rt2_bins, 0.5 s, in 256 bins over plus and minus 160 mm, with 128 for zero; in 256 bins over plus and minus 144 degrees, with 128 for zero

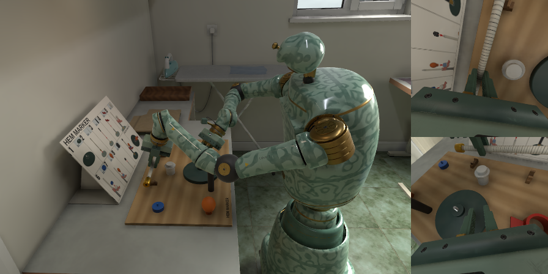R 511 -56 56, 60 49 -64, 64 -77 1, 20. L 684 31 78, 31 -10 -94, -95 -2 -31, 13. Base. Camera 411 940 713, 6 -87 -49, -100 -5 -3

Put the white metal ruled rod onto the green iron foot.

0 128 128 128 128 128 128 209 98 104 189 98 129 122 255 128 128 128
